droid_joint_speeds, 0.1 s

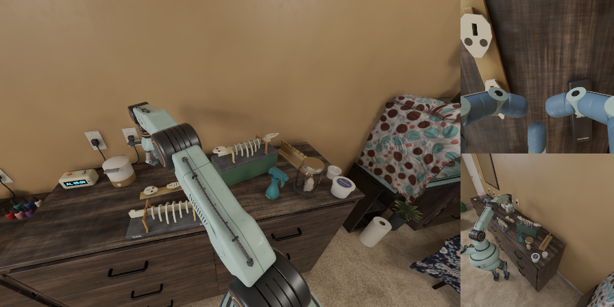R joints 26 52 44 -1 78 59, 605 -305 1064, 0 -7 -100, 10 -99 7, 20, tips 0 -18 133, 15 9 133, -16 9 133. Torso joints 312. Base. Head -64 36. Camera 8 131 1580, 36 -73 -59, -90 -44 0

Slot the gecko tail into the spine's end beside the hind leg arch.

[0.00, 0.00, 0.01, 0.00, 0.00, 0.00, 0.77, 0.000, -0.096, 0.061, 0.084, 0.049, 0.064, -0.086, 0.051, 0.066, 0.000, 0.000, 0.000, 0.00, 0.00, 0.00]
